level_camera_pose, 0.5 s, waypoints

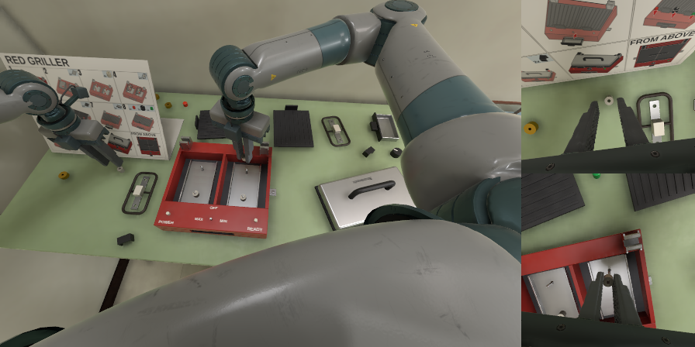R -45 483 327, 0 100 1, 90 0 -43, 16. L -466 534 339, 0 100 0, 100 0 -8, 33. Base. Camera 588, 0 87 49, 100 0 0
R489621332500600501590500457016 L383633335500600500600500492033 B500500500

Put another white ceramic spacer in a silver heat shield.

R489630330500600500590500457009
